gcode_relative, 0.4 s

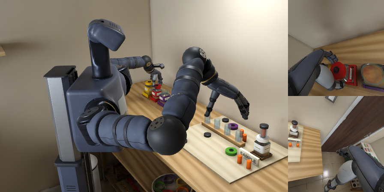R 486 -149 390, 0 0 -100, 100 0 0, 96, tips 15 -12 123, 21 106 124, 4 106 125, -13 107 122, -28 104 102. L 203 823 119, 0 0 -100, -42 -91 0, 62, tips 15 -8 124, 24 -85 125, 7 -85 125, -10 -40 63, -22 -40 56. Base. Camera 323 -1098 857, -10 92 -39, 99 9 -5

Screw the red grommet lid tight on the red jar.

T2 G91 G1 X-1.2 Y-0.3 Z0.5 A-0.1 B-0.1 C41.1 S61.6
T2 M100 (ring) 0.0 0.0 2.4
T2 M100 (little) -0.3 0.0 1.5
